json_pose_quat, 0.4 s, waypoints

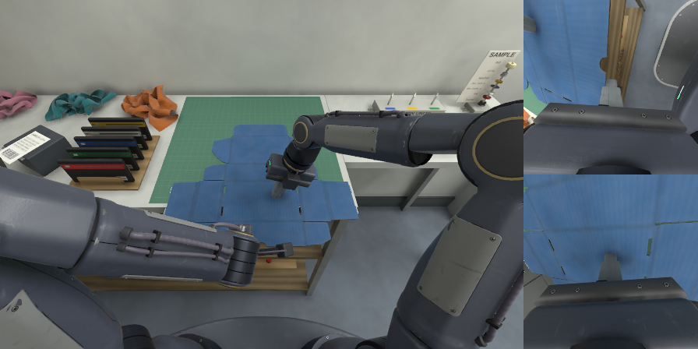R 455 -40 836, 1 31 -95, 0 -95 -31, 0. L 305 42 807, 45 0 -89, -89 0 -45, 0. Base. Head 0 49. Camera 49 -1 1378, 66 0 -75, 0 -100 0
{"right": {"position": [0.455, -0.040, 0.836], "rotation": [0.157, -0.988, 0.002, -0.003], "gripper": 0.000}, "left": {"position": [0.305, 0.042, 0.807], "rotation": [0.164, -0.688, 0.688, -0.162], "gripper": 0.000}, "base": [0.000, 0.000, 0.000], "head": [-0.002, 0.854]}

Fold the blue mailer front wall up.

{"right": {"position": [0.454, -0.041, 0.829], "rotation": [0.155, -0.988, 0.001, -0.001]}, "left": {"position": [0.327, 0.041, 0.858], "rotation": [0.163, -0.687, 0.688, -0.164]}}
